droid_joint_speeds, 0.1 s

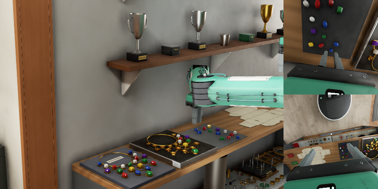R joints 111 41 -82 126 -64 98 -93, 402 -136 313, 0 0 -100, 0 100 0, 110. L joints 81 12 -87 63 81 -86 52, 710 33 49, 0 0 -100, -1 100 0, 22. Torso joints 591. Camera -387 1483 671, 68 -68 -27, -71 -71 2

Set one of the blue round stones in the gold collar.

[0.00, 0.00, 0.00, 0.00, 0.00, 0.00, 0.00, 0.00, 0.00, -0.01, 0.00, -0.01, 0.01, -0.01, -0.05, 0.80, 0.000]
